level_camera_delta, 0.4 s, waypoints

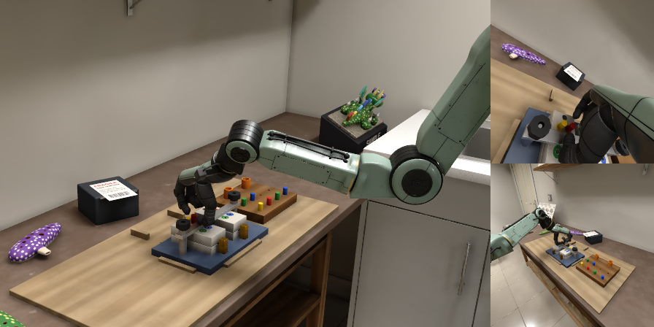R -88 599 1306, -5 100 6, -63 -8 77, 20, tips 23 28 129, 23 82 131, 8 52 89, -13 49 80. Base. Camera 1477, 2 33 94, 100 -5 0

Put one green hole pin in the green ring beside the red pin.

R517465530500512501499t500502500i500500500m500501500r500500500 B500500500
